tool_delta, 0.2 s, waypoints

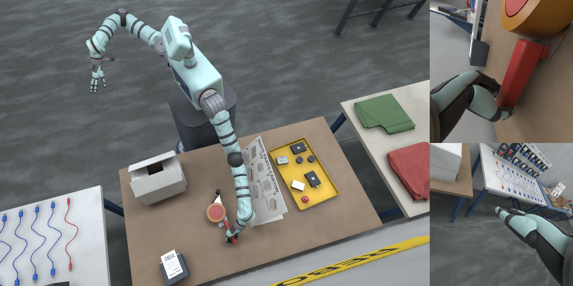R -639 1100 917, 9 98 15, -52 17 -84, 41, tips 58 74 73, 29 123 78, 5 132 82. L 69 1449 114, 18 88 -43, 92 0 40, 20, tips 13 -22 104, 18 -55 105, 4 -55 105. Base. Camera 1480, -2 90 43, 100 2 0

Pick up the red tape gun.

R500500500500500500501t500500500i500500499m500500500 L500500500500500500482t503474490i499516494m500509497 B500500500
